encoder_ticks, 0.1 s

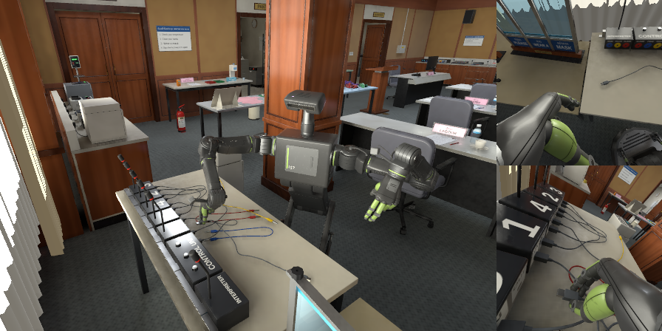R joints 101 41 -126 90 -89 103 4, 439 -370 841, 7 -18 -98, -73 -68 7, 9, tips 15 32 125, 24 56 126, 6 56 125, -10 43 56, -22 42 51. L joints 72 77 -36 106 -78 102 -137, 380 344 1078, -33 -36 -87, -93 -1 36, 96, tips 15 12 123, 23 -106 124, 6 -106 125, -10 -40 66, -21 -39 60. Torso joints 364. Base. Camera 1397 326 1642, -83 -39 -40, -43 90 0
3202,2519,611,3068,1040,3217,2098,9,15,32,125,24,56,126,6,56,125,-10,43,56,-22,42,51,2862,2921,1635,3255,1160,3205,485,96,15,12,123,23,-106,124,6,-106,125,-10,-40,66,-21,-39,60,364,0,0,2048

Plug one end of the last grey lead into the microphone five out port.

3202,2520,611,3070,1039,3218,2098,0,16,45,121,22,49,124,5,50,122,-10,43,56,-21,41,51,2862,2921,1635,3255,1160,3205,485,96,15,12,123,23,-106,124,5,-106,125,-10,-40,66,-21,-39,60,364,0,0,2048
